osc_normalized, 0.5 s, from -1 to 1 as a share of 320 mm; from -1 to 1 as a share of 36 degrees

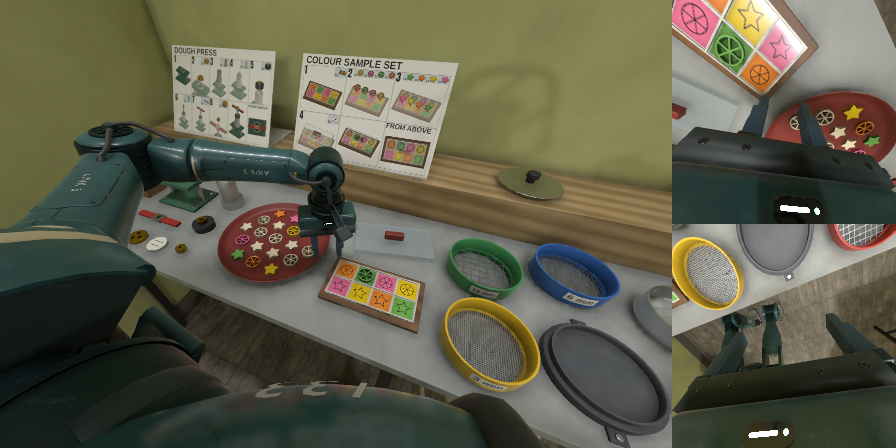R 316 -271 221, 0 0 -100, 0 -100 0, 110. L 415 242 66, 0 1 -100, -61 79 1, 40. Base. Head 30 42. Camera 102 42 483, 65 37 -67, 49 -87 0

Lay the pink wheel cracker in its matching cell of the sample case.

[0.000, 0.000, 0.000, 0.000, 0.000, 0.000, -1.00, -0.070, 0.440, 0.001, -0.003, -0.001, 0.638, 0.21, 0.000, 0.000, 0.000, 0.000, 0.000]
